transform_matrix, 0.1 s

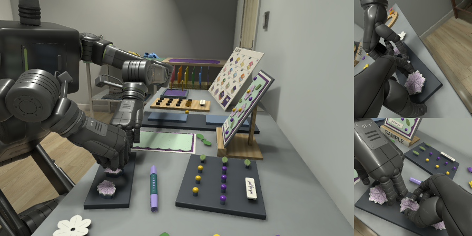R 565 -151 39, -20 28 -94, 79 61 1, 7, tips 16 33 124, 15 68 125, 6 43 73, -10 41 65, -21 40 58. L 523 -77 24, 3 -5 -100, -42 91 -6, 67, tips 15 -6 125, 24 -87 125, 6 -88 125, -10 -40 66, -22 -39 59. Base. Camera 956 -508 325, -50 80 -32, 84 54 3
right matrix: -0.579 0.790 -0.201 0.565 0.741 0.613 0.275 -0.151 0.341 0.010 -0.940 0.039; gripper: 0.007; thumb: 0.016 0.033 0.124; index: 0.015 0.068 0.125; middle: 0.006 0.043 0.073; ring: -0.010 0.041 0.065; little: -0.021 0.040 0.058
left matrix: -0.907 -0.420 0.028 0.523 -0.421 0.906 -0.052 -0.077 -0.004 -0.059 -0.998 0.024; gripper: 0.067; thumb: 0.015 -0.006 0.125; index: 0.024 -0.087 0.125; middle: 0.006 -0.088 0.125; ring: -0.010 -0.040 0.066; little: -0.022 -0.039 0.059
base: 0.000 0.000 0.000

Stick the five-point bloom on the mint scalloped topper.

right matrix: -0.576 0.790 -0.209 0.564 0.744 0.613 0.267 -0.153 0.339 -0.001 -0.941 0.032; gripper: 0.004; thumb: 0.014 0.035 0.124; index: 0.015 0.065 0.125; middle: 0.006 0.044 0.072; ring: -0.010 0.040 0.064
left matrix: -0.906 -0.423 0.014 0.523 -0.423 0.905 -0.034 -0.075 0.002 -0.037 -0.999 0.017; gripper: 0.066; thumb: 0.015 -0.007 0.125; index: 0.024 -0.086 0.125; middle: 0.006 -0.087 0.126; ring: -0.010 -0.041 0.066; little: -0.021 -0.039 0.060
